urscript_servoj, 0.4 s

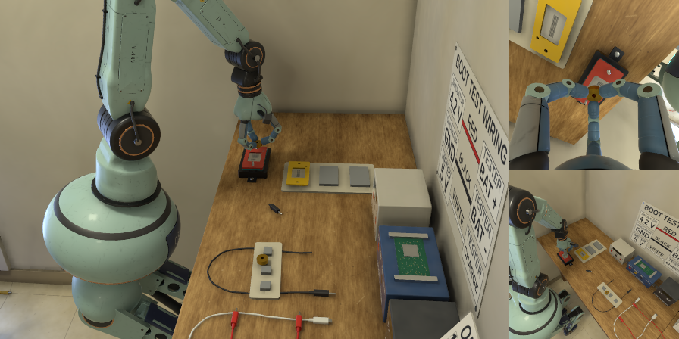R joints -30 -6 139 -12 33 -137, 247 145 77, 8 2 -100, -100 6 -8, 19, tips 0 -18 131, 15 8 132, -15 8 132. Torso joints 165. Camera 324 -1143 811, -6 85 -53, 100 4 -4
servoj([-0.5310, -0.1028, 2.4326, -0.2162, 0.5753, -2.3860])
rq_move(221)
set_thumb([0.000, -0.018, 0.131])
set_index([0.015, 0.008, 0.132])
set_middle([-0.015, 0.008, 0.132])
set_torso([0.165])

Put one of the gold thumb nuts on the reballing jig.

servoj([-0.7037, 0.0199, 2.3826, -0.2998, 0.5181, -2.4436])
rq_move(247)
set_thumb([0.000, -0.013, 0.129])
set_index([0.006, 0.003, 0.125])
set_middle([-0.005, 0.003, 0.125])
